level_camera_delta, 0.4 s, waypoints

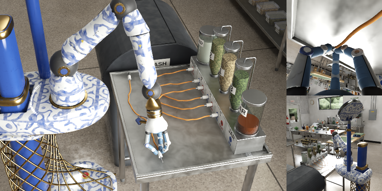R 82 1176 1087, 15 91 -38, 93 1 37, 6, tips 0 -15 144, 5 7 142, -5 8 143. Base. Camera 1205, 1 63 77, 100 -2 0

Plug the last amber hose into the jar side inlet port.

R539484507500466498511t500524486i478483480m522482480 B500500500
